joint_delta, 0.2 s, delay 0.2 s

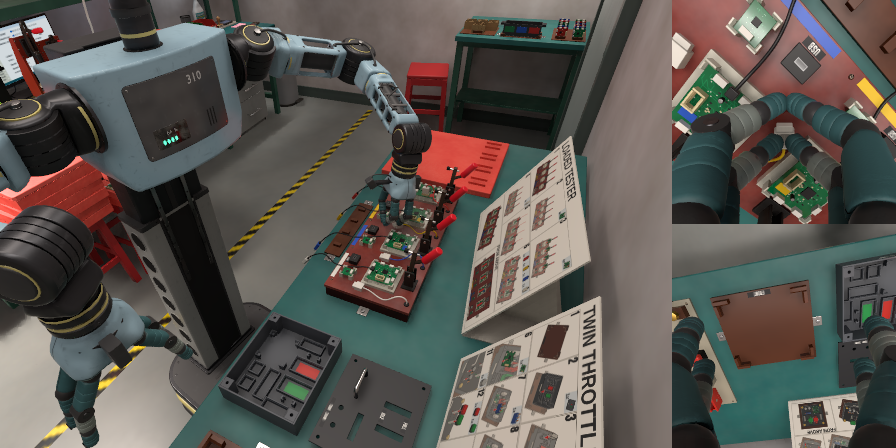R joints 80 79 -73 113 -89 97 123, 418 -359 258, 0 0 -100, 0 100 0, 112, tips 19 -66 131, 19 66 131, -19 66 131, -19 -66 131. L joints 58 66 -78 101 84 -74 -4, 422 291 74, -9 -15 -98, -80 60 -2, 0, tips 19 8 130, 19 -5 131, -19 -8 131, -19 9 131. Torso joints 757. Base. Camera 787 -400 707, -48 60 -64, 81 59 -5

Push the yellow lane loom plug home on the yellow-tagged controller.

L481506522478539536658501t500498499i500504498m500505498r500495498 B500500500
